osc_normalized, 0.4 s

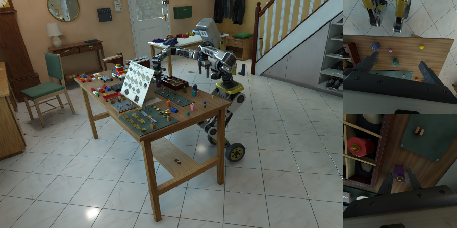R 510 -218 846, 0 0 -100, 71 70 0, 39. L 240 160 971, 0 0 -100, 0 100 0, 110. Base. Camera 1158 1874 1609, -30 -84 -45, -92 37 -8

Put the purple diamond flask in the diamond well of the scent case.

[0.001, 0.000, -0.002, 0.000, 0.000, 0.000, 0.99, 0.000, 0.000, 0.000, 0.000, 0.000, 0.000, -1.00, 0.000, 0.000, 0.000]
